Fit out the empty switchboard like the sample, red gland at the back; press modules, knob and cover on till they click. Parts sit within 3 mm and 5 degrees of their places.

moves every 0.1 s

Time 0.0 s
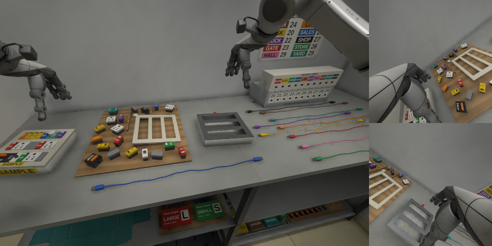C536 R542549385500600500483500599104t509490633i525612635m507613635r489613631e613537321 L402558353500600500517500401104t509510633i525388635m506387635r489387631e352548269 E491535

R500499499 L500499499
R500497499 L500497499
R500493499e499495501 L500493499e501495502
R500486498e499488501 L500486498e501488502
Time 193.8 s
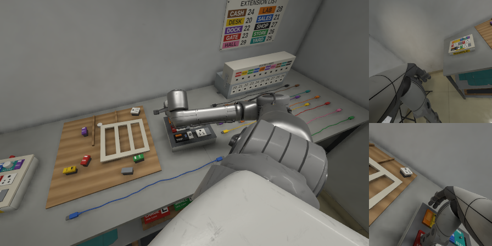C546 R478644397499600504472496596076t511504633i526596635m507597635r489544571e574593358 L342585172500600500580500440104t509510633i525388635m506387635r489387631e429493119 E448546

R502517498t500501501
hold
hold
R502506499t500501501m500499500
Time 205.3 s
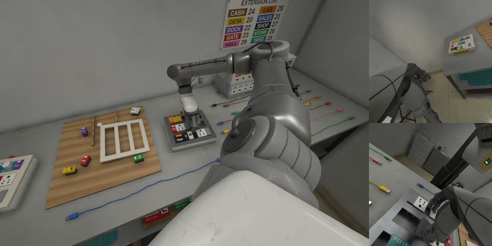C546 R507640385502600498528497404060t512512634i525588636m507588635r489544565e564556371 L342585172500600500580500440104t509510633i525388635m506387635r489387631e430493118 E448546

R509502479t499492500i500508500m500508500r500499506
R506505487t499496500
R503507494
R501509498r500500501
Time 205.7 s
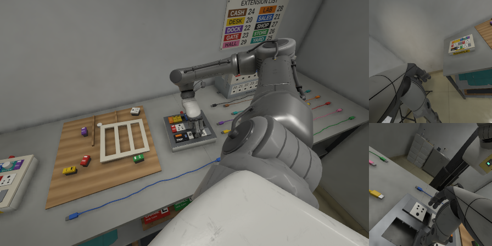C546 R509642379502600496528496404075t511505634i525596636m507596635r489543570e566555370 L342585172500600500580500440104t509510633i525388635m506387635r489387631e429493118 E448546

R501510499
R501511499
R501514499
R500517500
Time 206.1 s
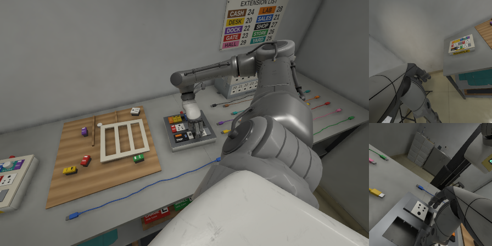C546 R509644380501600499528498404076t511504633i525596636m507596635r489543571e566556371 L342585172500600500580500440104t509510633i525388635m506387635r489387631e429493119 E448546

R500519500t500502501e492513503
hold
hold
hold
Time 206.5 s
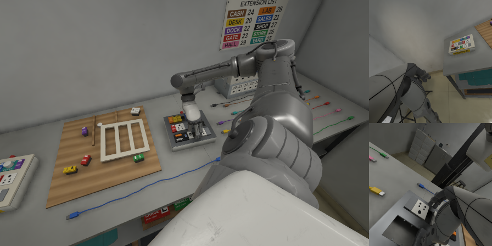C546 R509645380501600501528501404075t511505634i525596636m507596635r489543571e567556372 L342585173500600500580500440104t509510633i525388635m506387635r489387631e429493120 E448546

hold
R501504501
R501494501493500499500
R500487501494504499500t500502500
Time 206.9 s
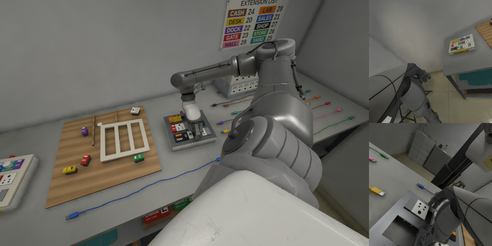C546 R509644379501600499528498404075t511505634i525596636m507596635r489543571e567555371 L342585172500600500580500440104t509510633i525388635m506387635r489387631e429493118 E448546

R499483499497510499500
R497485498499515499500
R493490498499518500500
R489494499499519501500t500499500
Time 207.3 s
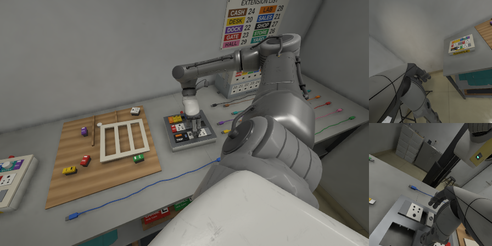C546 R508639379501600496510496401074t511506634i525596636m507596635r489543571e568552370 L342584172500600500580500440104t509510633i525388635m506387635r489387631e430493118 E448546

R485495500500519501500
R482496501500519500500
R479496501500519500500
R475496500501520500500
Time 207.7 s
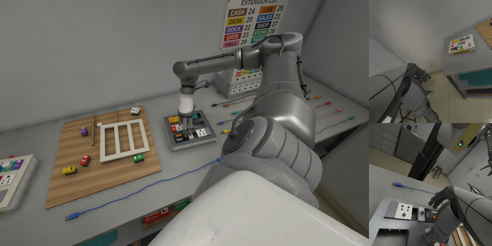C546 R501638379500600496486496401074t511506634i525596636m507596635r489543571e568551369 L342584172500600500580500440104t509510633i525388635m506387635r489387631e429493118 E448546

R473495499501520501500
R470496500501519501500
R468496501501519501500e493502503
R465497501501519501500e490502505
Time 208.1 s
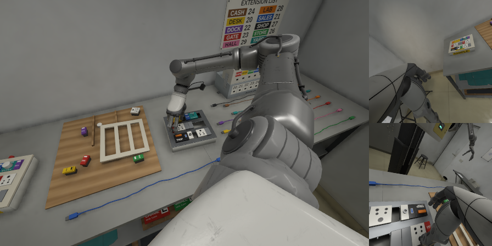C546 R490636380499600497459497409074t511506634i525596636m507596635r489543571e567552370 L342584172500600500580500440104t509510633i525388635m506387635r489387631e429493118 E448546

R463497500500519501500e490505505
R460497500500520501500
R459497500501520500500
R458498500501519500500
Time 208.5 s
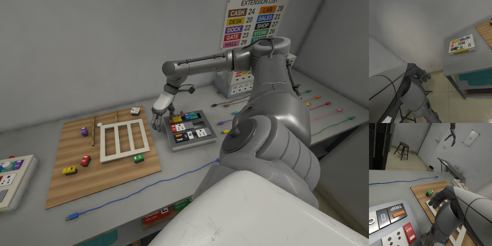C546 R472635380499600497433497426074t511506634i525596636m507596635r489543571e562555372 L342585172500600500580500440104t509510633i525388635m506387635r489387631e429493118 E448546

R457498501501519501500
R456499501501519501500
R454499501501520501500
R453498501501520501500
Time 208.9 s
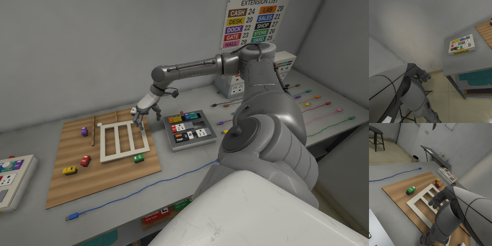C546 R453635381499600498415498447074t511506634i525596636m507596635r489543571e554559375 L342585172500600500580500440104t509510633i525388635m506387635r489387631e430493118 E448546

R453499500501519501500
R453499500502519500500
R453500500502519500500
R453500501502520501500e467513504
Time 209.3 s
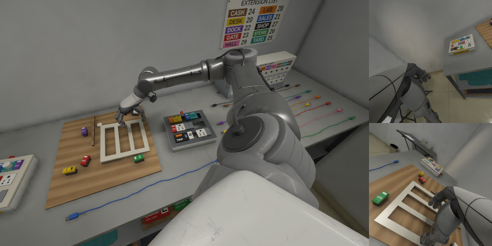C546 R434635381499600499404499472074t511506634i525596636m507596635r489543571e542565377 L342585172500600500580500440104t509510633i525388635m506387635r489387631e430493118 E448546

R453500501501520501500e465517502
R454500501501520501500
R455501501501519501500
R456501501502519500500
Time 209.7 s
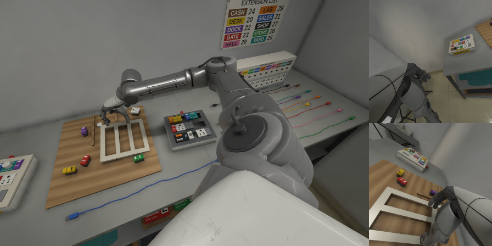C546 R415635382499600499400499500074t511506634i525596636m507596635r489543571e528572377 L342584172500600500580500440104t509510633i525388635m506387635r489387631e430493118 E448546

R457501501502520500500
R458502501502520500500
R460502502501520501500
R462503501501520500500
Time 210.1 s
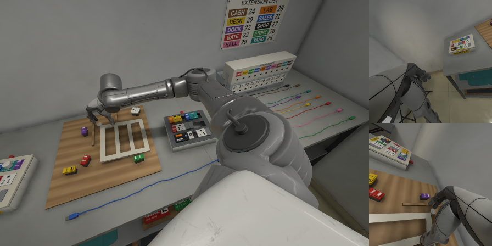C546 R398636382499600500404499527074t511506634i525596636m507596635r489543571e511580374 L343585172500600500580500440104t509510633i525388635m506387635r489387631e430493118 E448546

R464503501502520500500
R466503501502519500500
R469503501501519500500
R472503501501519500500
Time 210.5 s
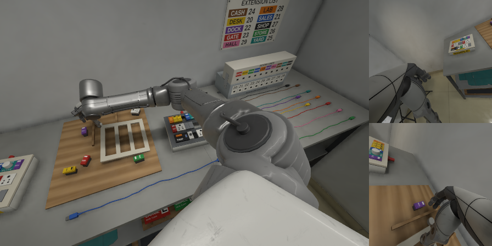C546 R383638383500600500415500552074t511506634i525596636m507596635r489543571e495586367 L343585172500600500580500440104t509510633i525388635m506387635r489387631e430492118 E448546

R475504501501520500500
R478504501502520500500
R481504501502520500500e465502480
R484505501501520500500
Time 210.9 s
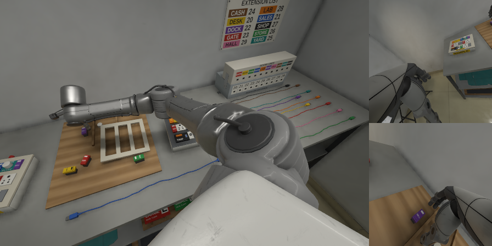C546 R374640383500600500433500574074t511506634i525596636m507596635r489543571e481588359 L343585172500600500580500440104t509510633i525388635m506387635r489387631e431492118 E448546

R488504501501519500500
R492505500501517500500
R496503500501515500500
R499503501500512500500
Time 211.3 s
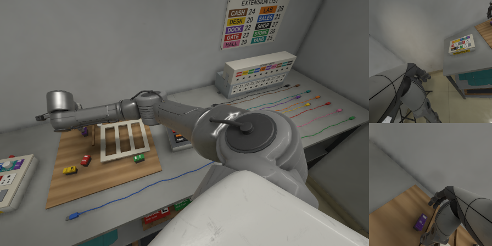C546 R369642383500600500453500588074t511506634i525596636m507596635r489543571e471589353 L343585172500600500580500440104t509510633i525388635m506387635r489387631e431492118 E448546

R501502501500508499500
hold
R502499500501501500500
hold
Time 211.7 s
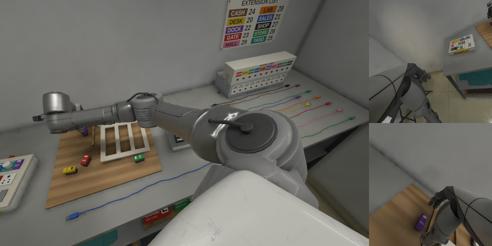C546 R369642384501600500459500591074t511506634i525596636m507596635r489543571e469589351 L343585172500600500580500440104t509510633i525388635m506387635r489387631e431492118 E448546

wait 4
R502499501
hold
hold
hold
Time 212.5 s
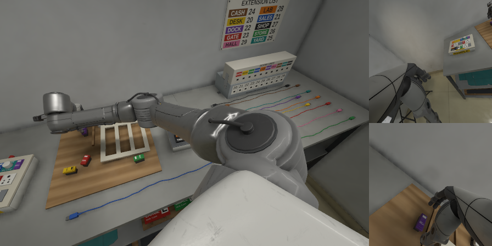C546 R369642384500600501459500591074t511506634i525596636m507596635r489543571e469589351 L343585172500600500580500440104t509510633i525388635m506387635r489387631e431492118 E448546

R501508500t500503500i500498500m500496500
R501516500499501500500t501506500i500495500m500493500
R501520499t501509500i500491500m500490500
R501518499t502510500i500490500m500490500
